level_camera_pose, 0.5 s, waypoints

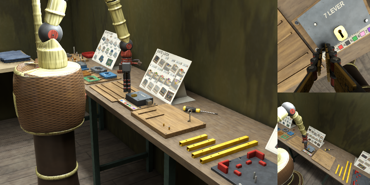R -79 716 2120, 0 100 -1, -2 -1 -100, 7. Base. Camera 801, 0 33 94, 100 1 0
R480679780500600499498499400007 B500500500

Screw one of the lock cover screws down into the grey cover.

R480682780500600499498499400000
